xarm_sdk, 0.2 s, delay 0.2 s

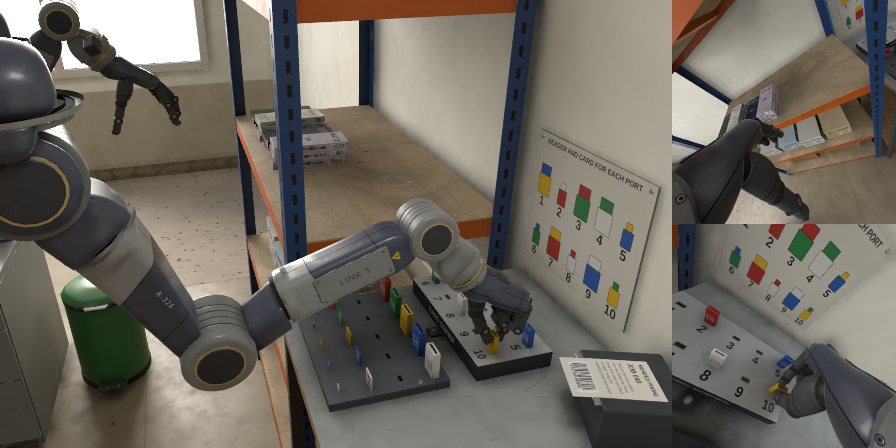R 628 -312 48, 6 -1 -100, 94 -35 6, 0, tips 15 36 124, 16 54 125, 6 45 63, -10 43 56, -22 42 51. L 324 356 260, 0 0 -100, -100 0 0, 96, tips 15 12 123, 21 -106 124, 4 -106 125, -13 -107 122, -28 -104 102. Base. Camera 66 -790 583, 46 77 -44, 85 -52 -2
right.set_servo_cartesian([627.9, -311.8, 48.0, 176.6, -0.8, 69.7])
right.set_gripper_position(0)
right.move_thumb(15.4, 36.1, 124.0)
right.move_index(16.3, 53.7, 125.4)
right.move_middle(6.3, 44.6, 63.2)
right.move_ring(-10.4, 43.2, 56.3)
right.move_little(-22.3, 42.0, 51.2)
left.set_servo_cartesian([324.1, 355.6, 259.8, -180.0, -0.1, -90.0])
left.set_gripper_position(850)
left.move_thumb(15.1, 12.0, 123.1)
left.move_index(21.1, -105.7, 124.2)
left.move_middle(4.0, -106.2, 125.3)
left.move_ring(-12.5, -106.9, 121.5)
left.move_little(-28.1, -104.4, 102.2)
base.move(0.0, 0.0, 0.0)

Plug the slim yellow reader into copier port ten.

right.set_servo_cartesian([626.8, -311.3, 38.6, 177.5, -0.7, 69.6])
right.move_thumb(17.4, 59.3, 114.9)
right.move_index(20.6, 31.2, 114.7)
right.move_middle(6.2, 44.6, 63.0)
right.move_ring(-10.7, 42.6, 55.9)
right.move_little(-22.0, 42.0, 51.6)
left.set_servo_cartesian([325.7, 354.9, 259.4, -180.1, 0.0, -90.0])
base.move(0.0, 0.1, 0.0)
